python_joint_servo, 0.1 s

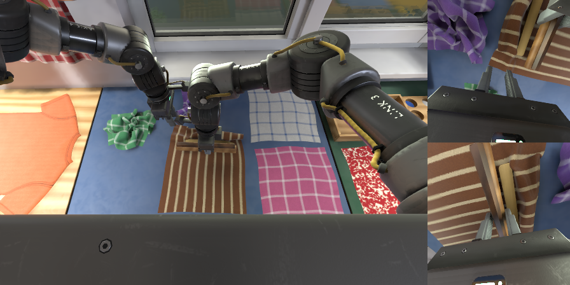R joints 77 -5 -109 82 -70 -11 90, 447 20 820, 1 0 -100, 100 -5 1, 28. L joints 92 18 -125 90 -47 5 71, 536 143 862, 0 -14 -99, -100 3 0, 29. Torso joints 797. Base. Head 0 62. Camera 115 0 1474, 47 0 -88, 0 -100 0
right.servo_j([1.341, -0.087, -1.907, 1.429, -1.229, -0.191, 1.577])
right.gripper.move(0.028)
left.servo_j([1.602, 0.311, -2.188, 1.567, -0.828, 0.079, 1.231])
left.gripper.move(0.029)
torso.move(0.797)
base.move(0.000, 0.000, 0.000)
head.move(-0.001, 1.081)

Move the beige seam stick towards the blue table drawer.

right.servo_j([1.353, -0.084, -1.904, 1.404, -1.227, -0.171, 1.542])
right.gripper.move(0.025)
left.gripper.move(0.028)
head.move(-0.004, 1.082)
